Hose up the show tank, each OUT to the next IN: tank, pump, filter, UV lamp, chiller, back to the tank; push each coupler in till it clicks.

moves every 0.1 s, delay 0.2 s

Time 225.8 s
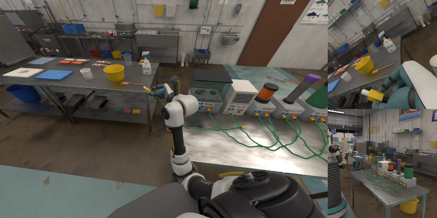C544 R485585366409531527528500596006t516532625i516561625m506545563r490543556l478542550e525635280 E476542

R498499498
R498499499t501512497
R498499499
hold
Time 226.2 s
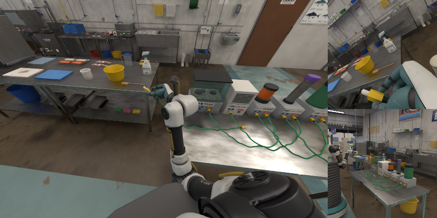C544 R484585366409531527528500596006t516532625i516561625m506545563r490543556l478542550e525635279 E476542

hold
R508499502499505501500
R518499505498510502500
R529501508497515502500
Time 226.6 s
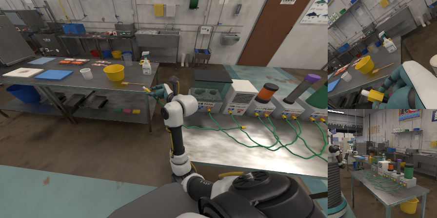C544 R484585366409531528529500596006t515532625i516561625m506545563r490543556l478542550e524635279 E476542

R536502510496518502500t501512497
R539504511496519501500
R539507511496519499500t501513496i502488496
R539510510495520498500t501515495i502486495
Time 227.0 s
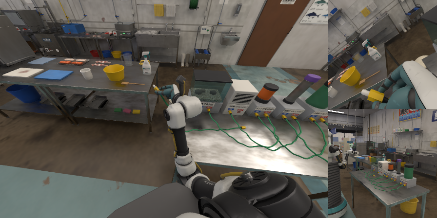C544 R497586371416530545549505587006t515532625i516561625m506545563r490543556l478542550e530636279 E476542

R539512509495520497500t500513496i501488496
R538514509494519496500t501515495i502487495
R538515509494519496500t501518494i502485495
R537518509494519496500t501512496i502490497
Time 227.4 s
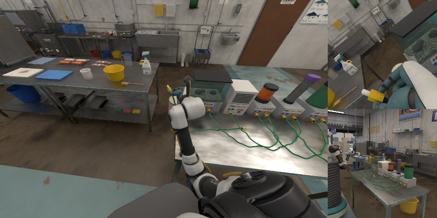C544 R516592376434537565573509568006t515532625i516560625m506545563r490543556l478542550e541636280 E476542

R536520508494519496500
R535522508493519495500t500512496i502488496
R535524508493519495500t500512497i501489497
R534526509493518495500
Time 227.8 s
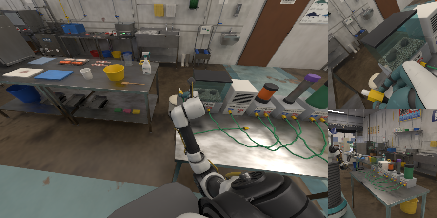C544 R532601381455547576588510546006t515532624i516561625m506545563r490543556l478542550e548636281 E476542

R532527509493518495500
R531528509492518495500
R529529509492518496500
R528531509492518496500
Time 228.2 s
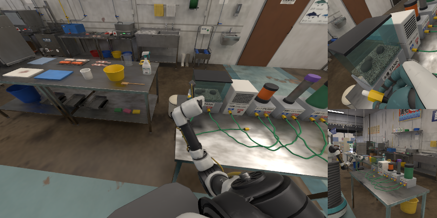C544 R545612384476556580597507524006t515532625i515561626m506545563r490543556l478542550e552635282 E476542

R527532509492518495500
R526533510491517496500t499512496
R525534511492514497500
R526539512493508498500
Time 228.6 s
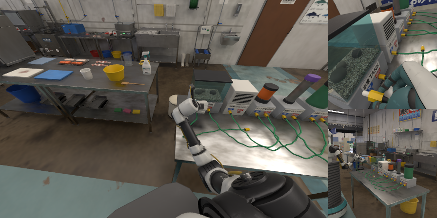C544 R558625388500565576600503498006t515532625i515561626m506545563r490543556l478542550e553633285 E476542

R526543514495503499500
R525546515495500500500t500514496i502487495
R520546516495500501500t503517495i503484495
R513538515496500501500t503519494i503482494
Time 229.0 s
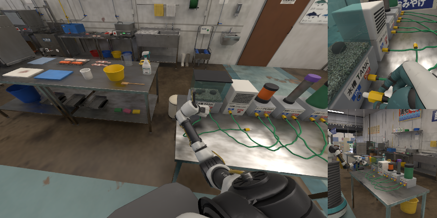C544 R569643394509572569599500488006t513532624i515561626m506545563r490543556l478542550e555631288 E476542

R505527512t503521493i503481493
R501514506t503524491i503478491
R499504501500499500500t503525491i504477491
Rt503522493i504481493
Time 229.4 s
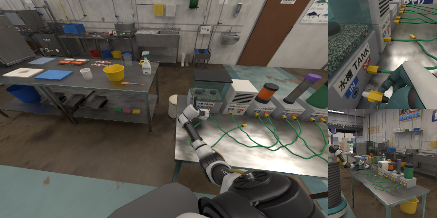C544 R574658399508575565599500488005t514532625i515560625m506545563r490543556l478542550e554629292 E476542

Rt502515496i502487496
Rt502512497i502489497
hold
R500497499i501489496
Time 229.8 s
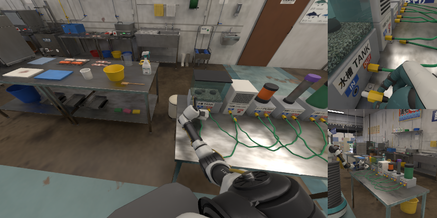C544 R574658400508575565599500488005t514532625i516560626m506545563r490543556l478542550e554629292 E476542

R501497499
R501497499
hold
hold
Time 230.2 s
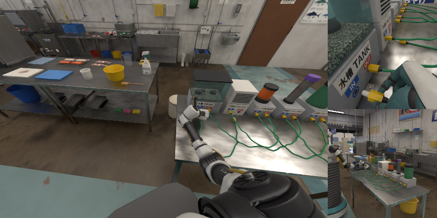C544 R574658400508575565599500488006t515532625i516560625m506545563r490543556l478542550e555629292 E476542

hold
hold
hold
hold
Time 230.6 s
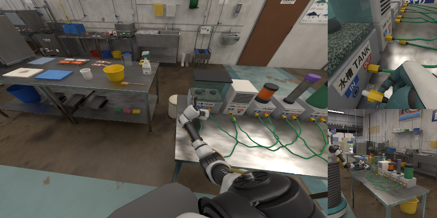C544 R574658400508575565599500488006t515532625i516560625m506545563r490543556l478542550e555629292 E476542

R500499503496499500500
R501499508493497501500
R502498509493497501500
R502498507495498501500
R501498506
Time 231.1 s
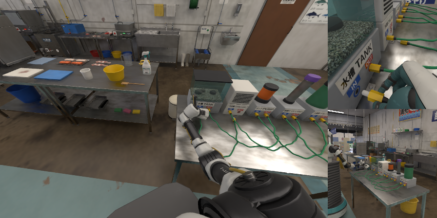C544 R575658401506579562599500490006t515532625i516560625m506545563r490543556l478542550e554628295 E476542

R500497506
R500497505
R500497505
R500497505
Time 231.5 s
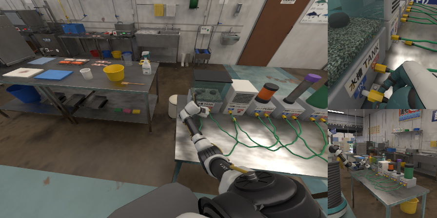C544 R575659404504581558600501492006t515532625i516560625m506545563r490543556l478542550e553626298 E476542

R499496506t502514495i502488496
R499496507t503517495i503486496
R498497508t504518494i503483494
Rt505520494i503481493
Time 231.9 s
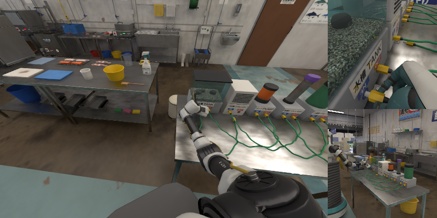C544 R575658407505582558600501491005t512532624i515561625m506545563r490543556l478542550e552624301 E476542

Rt507521492i503478491
Rt507524491i504476490
R499497502
Rt507522492
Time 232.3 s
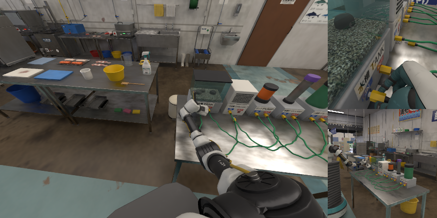C544 R575658408505582558600500491004t511534624i515561626m506545563r490543556l478542550e551623302 E476542

Rt506523491i494476489
hold
R497496503t505513496i495481492
R499499498t504502500i510496499
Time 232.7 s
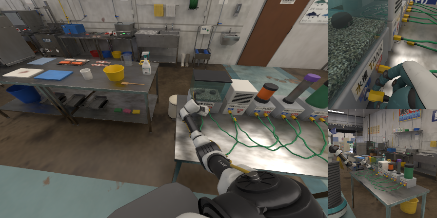C544 R575658408505581558600501491004t510534624i520560626m506545563r490543556l478542550e551623302 E476542

R500499497t504499500i513500500
Rt502497500i509502500
R499498498502500499500t502495500i503506500m500499502r500499502l500499501
R499500495505501499500t502495500i494508500m500499506r500498503l501498505
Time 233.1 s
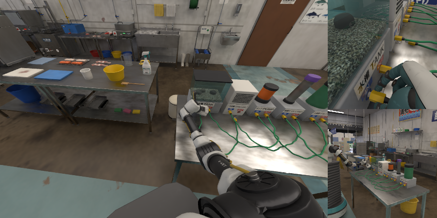C544 R575658408504581558600501491007t512530625i528561626m506545563r490543556l478542550e551623302 E476542

R499502491508501499500t502497500i490505500m500498507r500498507l500499503
R499502490510501499500t501499500i490501500m500499507r500499504l501498505
R498502488511502499500t501507500i492499500m500500506r500499506l501498506
R497501486511502499500i495497500l501499505
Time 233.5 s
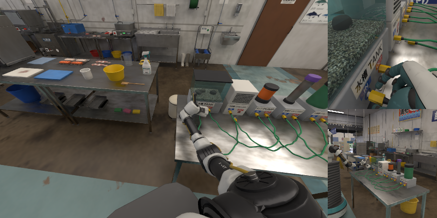C544 R575659406506578563600500491015t514526625i523568626m506543568r490541560l478541554e553626298 E476542

R498500487509501499500t500506500i497495500
R499499492t500499500i500494500r500500501
Ri501493500
Ri501493500
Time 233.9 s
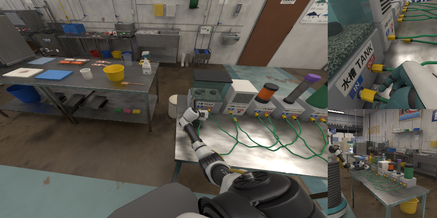C544 R575660402508567574599500489007t515532625i515564626m506543574r490540566l479539560e555630290 E476542

Ri501493500
Ri501493500
Rt500502499i500494499
Rt501509498i501492497l500500499
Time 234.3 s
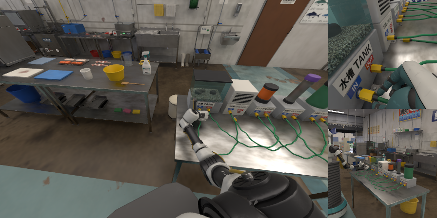C544 R575660402508567574599500489006t515529625i516557626m506543574r490540566l479539560e555630290 E476542

Rt502519494i503483492m500500497r500500497l500500497
Rt502527490i505475487l501500497
R499497501i505474487m500500497r500500497
R499496505t503525491m500500497r500500497l501501498
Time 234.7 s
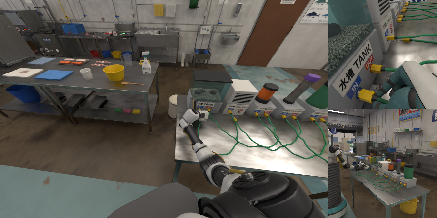C544 R575660402508567574599500489000t516533624i517554626m506543572r490540564l478539558e555630290 E476542

R499495508t503526489i506472485m500500497l501501498
R498494511t503528488i506470484m500500497r500500497l500500498
R498494513m500500497r500501497l500500498
R498495513m500500497l500500498
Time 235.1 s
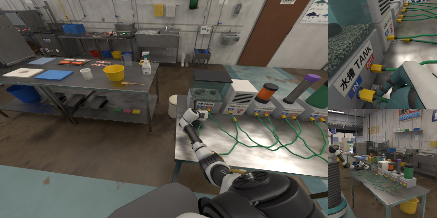C544 R575660403509568573599500488000t515535623i516554626m506543569r490540561l479540555e554630293 E476542

R498495514m500500497r500501497l500501498
Rm500500497l500501498
hold
Rm500501498r500501499l500501499
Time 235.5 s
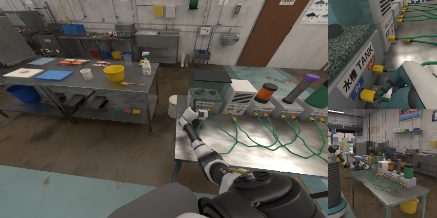C544 R575659405509568573599500488000t513536623i516555626m506543565r490541558l478541552e553629295 E476542

hold
hold
hold
R498496512502499500500
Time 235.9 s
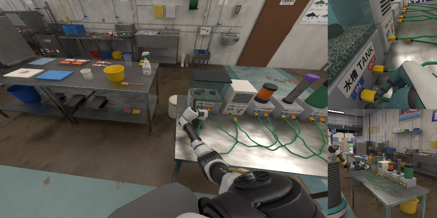C544 R575659405509568573599500487000t513536623i516555626m507544563r490542556l478542551e553629295 E476542

hold
hold
R499496512
R499496513
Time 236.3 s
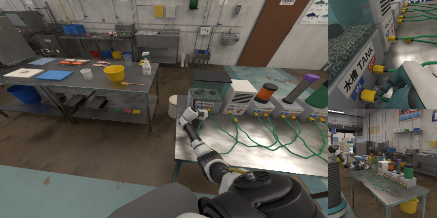C544 R575659405509568573599500487000t513536623i516555626m507545563r490542556l478542551e553629295 E476542

R499497512
R497496511
R497496512
hold
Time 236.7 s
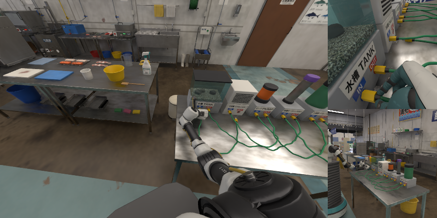C544 R575659406509568573599500487000t512536623i516555626m507545563r490542556l478542551e553628295 E476542

R497496512
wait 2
R498497505501500500500t506523491i506472486m500500501
R499497499500500500500t504510497i502487494m500499504r500498502l501499503
R499497498t503496501i500505499m500499509r500498507l501498507
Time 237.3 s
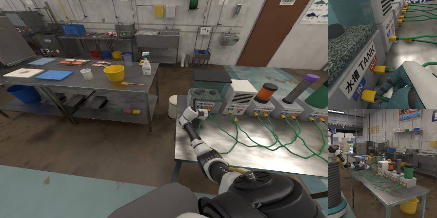C544 R575659406510568573599500487000t512536623i516555626m507545563r490542556l478542551e552628296 E476542

R499495498500500500500t503490501i499511499m500499506r500499509l500498505
R499486493t503489502i499512500r500500506
R501476485500501500500m500500502l500500502
R505471475500504500500t500498500i500503500r500500501
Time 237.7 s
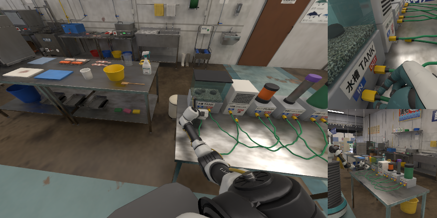C544 R575657403510568572599500487011t515528624i515565625m507543570r490540565l478539557e554629292 E476542

R510470467499506500500m500500502
R516478462499507500500i500499500m500500502l501500501
R522488459499507500500m500500502
R525500458498507500500
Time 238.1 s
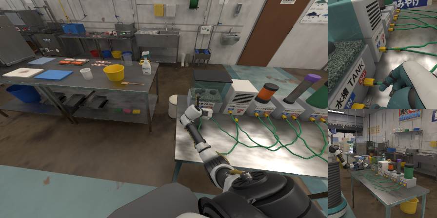C544 R578648394514569571598500481014t515526624i515568625m507543572r490540566l478540559e559630288 E476542

R526508460498508501500
R524514465499508501500
R520515471499507500500
R512510483
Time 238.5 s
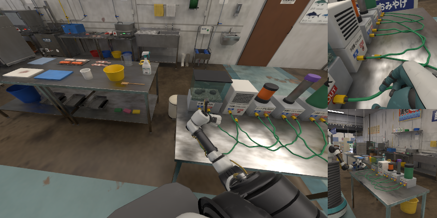C544 R588649378520570568596500471014t515526624i515568626m507543574r490540566l479539559e572630278 E476542

R504503493499502500500
R500499499500501500500
hold
hold
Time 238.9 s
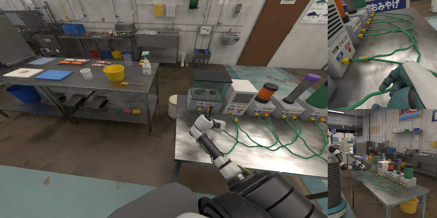C544 R593653372524571567594500466014t515526624i515568626m507543574r490540566l479539559e578629272 E476542

B500499500
B498494500
R499498500 B495486499
B492478499
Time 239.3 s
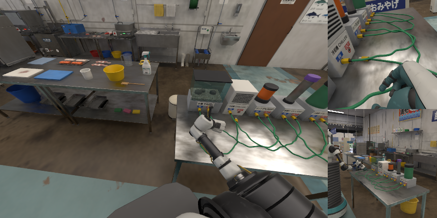C544 R593653372524571567594500466014t515526624i515568626m507543574r490540566l479539559e579629272 E476542

B490472499
B488467499
B487464498
B486462498
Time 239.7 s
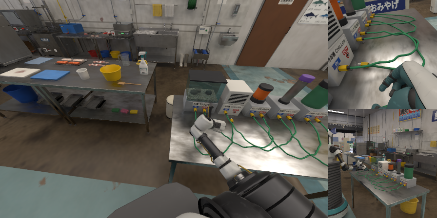C544 R594653372524571566594500466014t515526624i515568626m507543574r490540566l479539559e577629273 E476542

B486463498
B487464499
B488466499
B489469499
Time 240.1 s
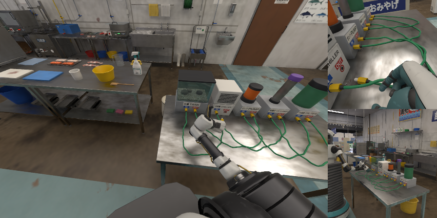C544 R593653372524571567594500466014t515526624i515568626m507543574r490540566l479539559e578629273 E476542

B491475499
B494482499
B496489499
hold
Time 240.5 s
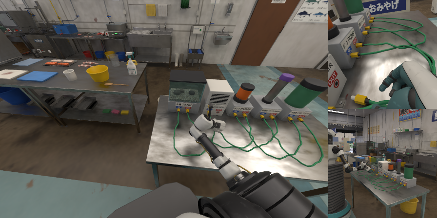C544 R592653372524571567594500466014t515526624i515568626m507543574r490540566l479539559e576629272 E476542

hold
hold
hold
hold
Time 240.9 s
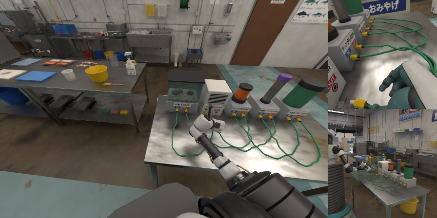C544 R593652372524571567594500466014t515526624i515568626m507543574r490540566l479539559e578629272 E476542

hold
hold
hold
R499498501i500498500
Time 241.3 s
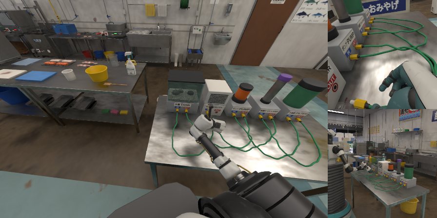C544 R593653372524571567594500466014t515526624i515568626m507543574r490540566l479539559e578629272 E476542

R502499509t500503501i500494500
R506501518499499500500
R508505523t500504500i500494500
R508511524499499500500t500505500
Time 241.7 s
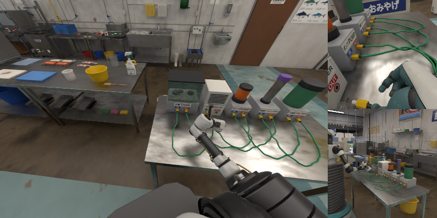C544 R594653375524571566594500466010t515528625i515563626m507543574r490540566l479539559e577629276 E476542

R505518519t500504499i501496499
R504521514t501513497i502488496m500500498r500500498l500500499
R502518507500500500500t500504499i501495499m499500500r499500500l500499500
R501513502t501510497i502490497m500500498r500500498l500500499
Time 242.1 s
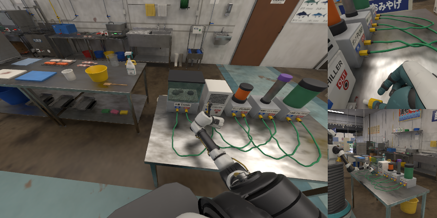C544 R597660383523572566594500467000t516535624i516556624m507543574r490540565l479539559e572629281 E476542

R502506499500501500500t499496501i499507502m500500501r500500501l500500501
R505502497500504500500t499495502
R509501496500506500500i498508502l500500502
R511501495500507500500t498496502i499503501
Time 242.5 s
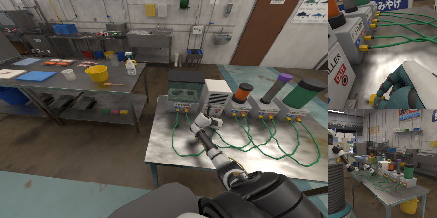C544 R598664384524572565594500465000t517536624i516557625m506543573r490540565l479539559e571629283 E476542

R513501494499508500500t497498500
R513502493499508500500t496499500i500499500
R512502493499508500500t495501499
R511502493499507500500t495504499
